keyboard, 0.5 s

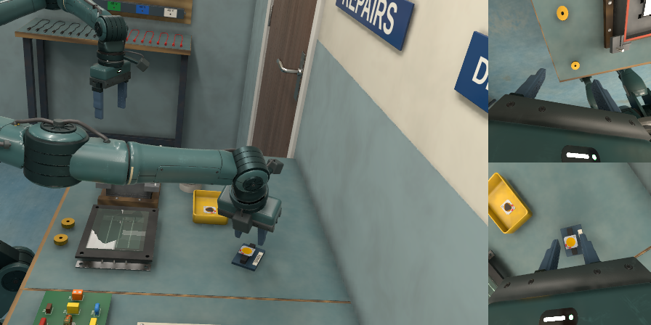R 87 565 801, 15 91 39, 93 0 -36, 38. L -287 496 1198, 0 100 -1, -37 -1 -93, 88. Base. Camera 623, 6 45 89, 99 -13 0

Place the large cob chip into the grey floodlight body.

R> a1 f27 w2 q1
